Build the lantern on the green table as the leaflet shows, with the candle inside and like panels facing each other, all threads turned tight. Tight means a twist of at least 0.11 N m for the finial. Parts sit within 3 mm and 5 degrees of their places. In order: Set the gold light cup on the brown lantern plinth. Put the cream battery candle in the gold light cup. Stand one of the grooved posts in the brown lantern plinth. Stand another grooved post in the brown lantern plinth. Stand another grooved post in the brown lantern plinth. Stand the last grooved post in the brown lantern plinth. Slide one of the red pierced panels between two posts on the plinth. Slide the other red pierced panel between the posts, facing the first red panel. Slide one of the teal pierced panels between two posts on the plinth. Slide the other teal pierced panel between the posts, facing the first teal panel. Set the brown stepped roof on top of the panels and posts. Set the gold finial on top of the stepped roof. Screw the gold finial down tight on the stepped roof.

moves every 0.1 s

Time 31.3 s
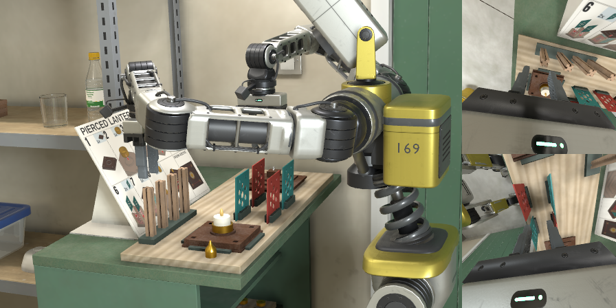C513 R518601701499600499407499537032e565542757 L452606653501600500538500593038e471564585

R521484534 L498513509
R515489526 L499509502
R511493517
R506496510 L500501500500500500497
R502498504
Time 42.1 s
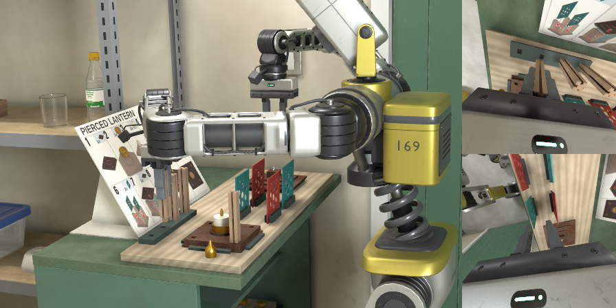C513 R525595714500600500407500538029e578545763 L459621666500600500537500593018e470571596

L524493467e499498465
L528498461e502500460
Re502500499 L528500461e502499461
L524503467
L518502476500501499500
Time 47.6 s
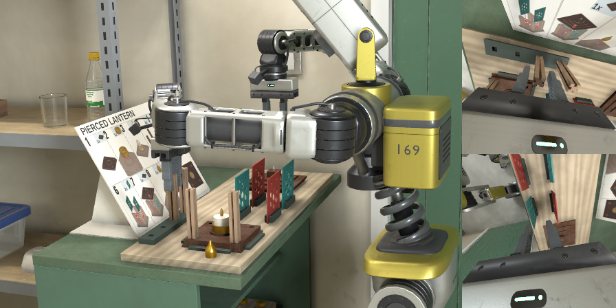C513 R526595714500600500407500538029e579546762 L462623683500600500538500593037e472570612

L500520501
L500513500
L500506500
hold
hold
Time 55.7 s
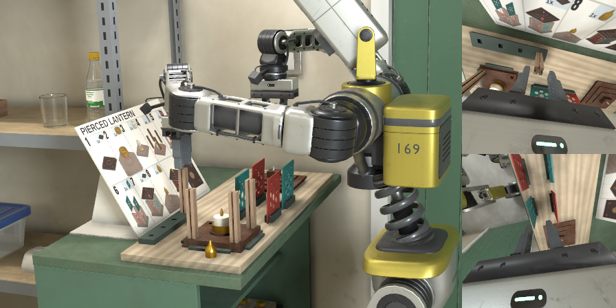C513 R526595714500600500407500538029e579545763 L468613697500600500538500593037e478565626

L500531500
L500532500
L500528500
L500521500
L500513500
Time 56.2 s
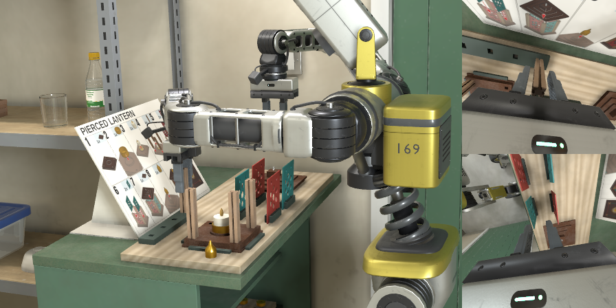C513 R526595714500600500407500538029e579545763 L468627697500600500538500593037e477573626

L500506500
hold
hold
L500500500500500500463
hold
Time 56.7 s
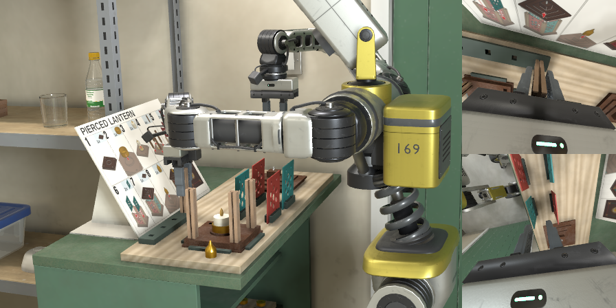C513 R526595714500600500407500538029e579545763 L468629697500600500538500593017e477574626

hold
hold
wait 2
L500493500
L500486499
L503480494e497487493
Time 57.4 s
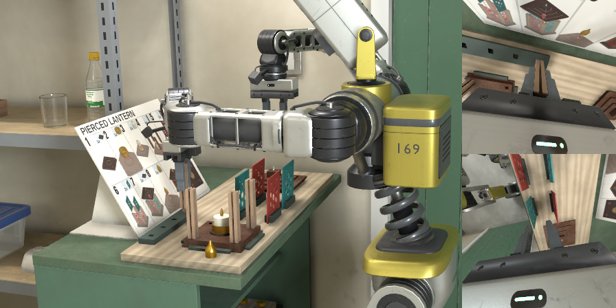C513 R526595714500600500407500538029e579545763 L468625697500600500538500593018e477573626

L508480485e493485485
L515485472e488490471
L521493461
L524499455
L524500455
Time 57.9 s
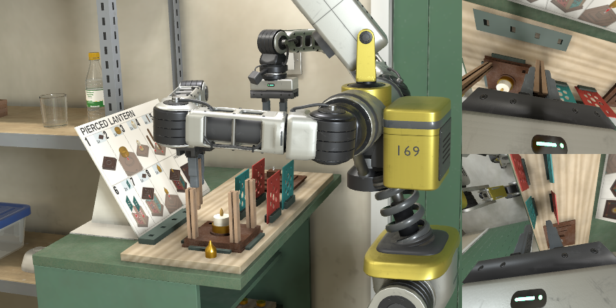C513 R525595714500600500407500538029e579546762 L477620682499600500538500593018e472569610

L521502462
L517505471
L510508482
L504509492
L501506498
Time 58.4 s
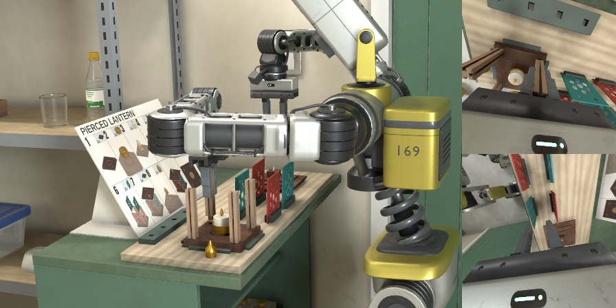C513 R526595714500600500407500538029e579546762 L484623669500600500538500593018e470570598

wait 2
L500500500
L500501500
L500502500
L500503500
L500504500
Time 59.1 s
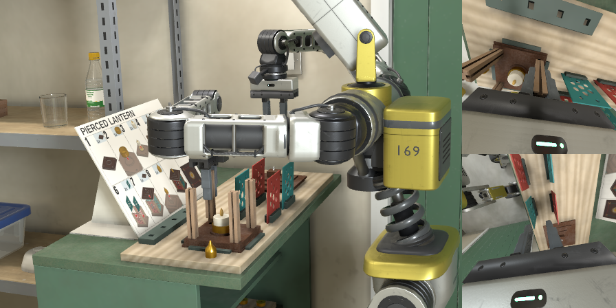C513 R526595714500600500407500538029e579546762 L484624669500600500538500593018e470571598

L500505500
L500505500
L500505500
L500505500
L500505500
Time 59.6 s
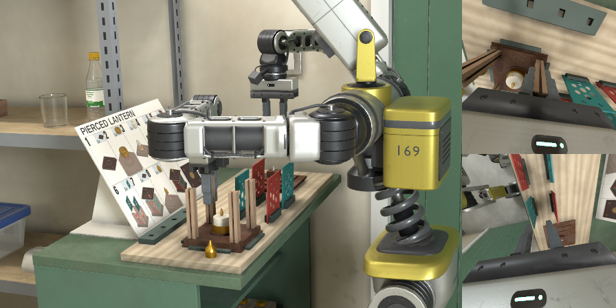C513 R526595714500600500407500538029e579546762 L484627669500600500538500593018e470573598

L500505500
hold
hold
L500500500
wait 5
L500500500500500500516
hold
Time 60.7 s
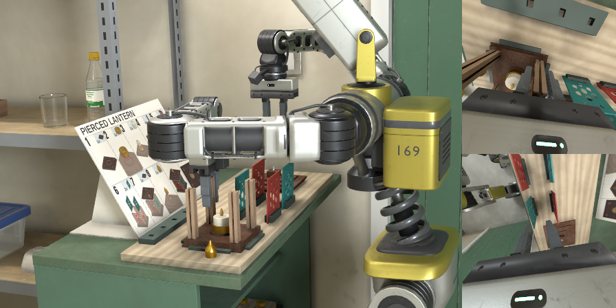C513 R526595714500600500407500538029e579546762 L484628669500600500538500593034e470573598

hold
hold
R498502502 L500496500
R493507505 L500489500
R485515509 L500477500
R477524514 L500463500500499500500
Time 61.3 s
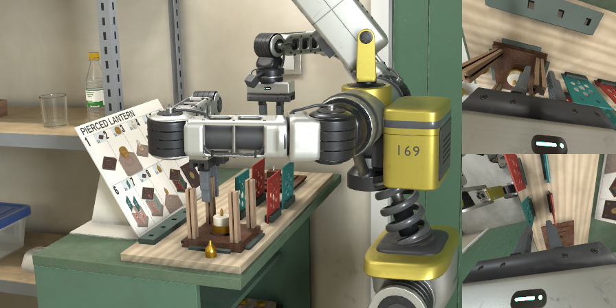C513 R522598716500600500407500538029e577547763 L485623669500600500538500593034e470571598

R475528516 L498455499500492500503
R480529513 L496454498500482500500
R488525508 L486461493500475500500
R495519503 L472470485500472500500
R499511500 L460481478500471500504e501489475
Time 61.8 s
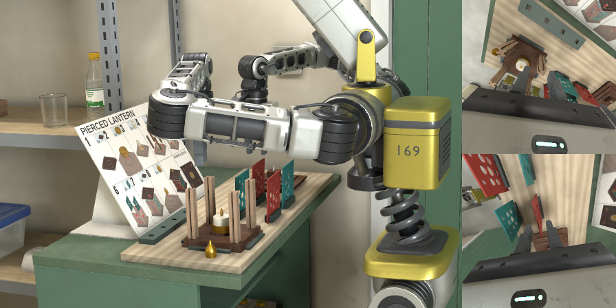C513 R513612721500600500407500538029e571553763 L478602665500600500505500600037e471561595

Re501498500 L454488475500470500500
L453493474500469500500
L453495474500469500500
L452496474500470500504
L452495474500470500500
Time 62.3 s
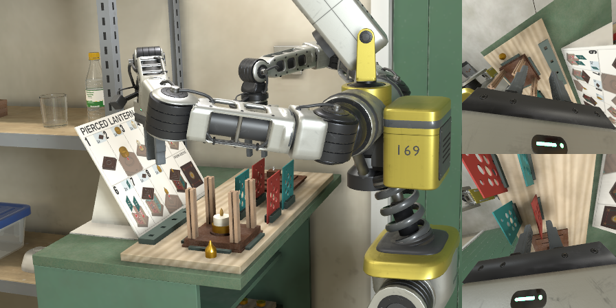C513 R514613721500600500407500538029e572553763 L454597650500600500451500587045e472559583

L457496476500472500500
L464497480499477501500
L474497486499483501500
L483498491500489501500
L490499495500494501500
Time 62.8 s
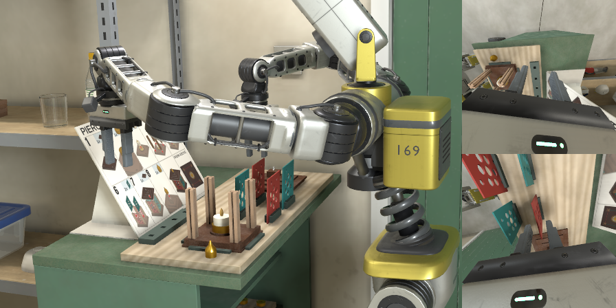C513 R514613721500600500407500538029e572553763 L437595640500600500421500562045e473559580

hold
hold
hold
L500500500
R500501500
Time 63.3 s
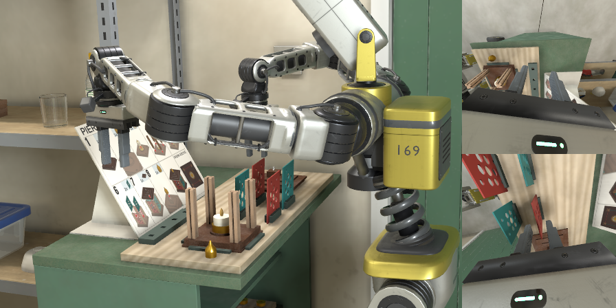C513 R514613721500600500407500538029e572553763 L436595640500600500420500560045e473559580

R500506500
R500513500
R500522501
R500529501
R500529500
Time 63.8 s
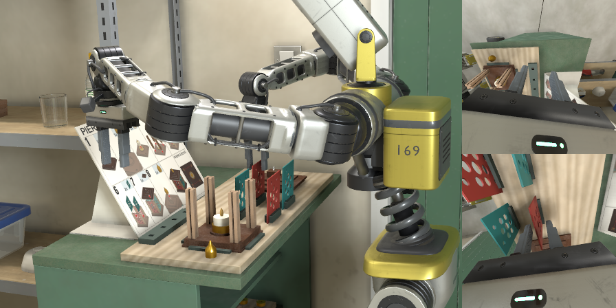C513 R513622721500600500407500538029e570556764 L436595640500600500420500560045e473559580

R500525500
R500518500
R500511500
R500505500
R500502500
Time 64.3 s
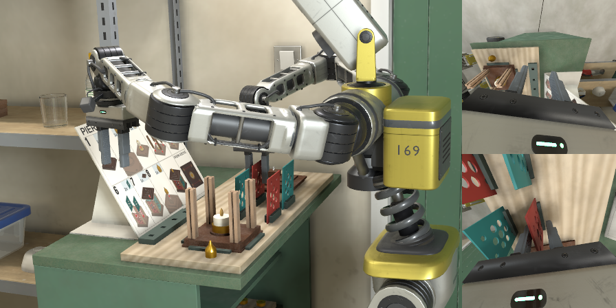C513 R513630721500600500407500538029e569560764 L436595640500600500420500560045e473559580

hold
R500500500500500500471
hold
hold
hold
hold
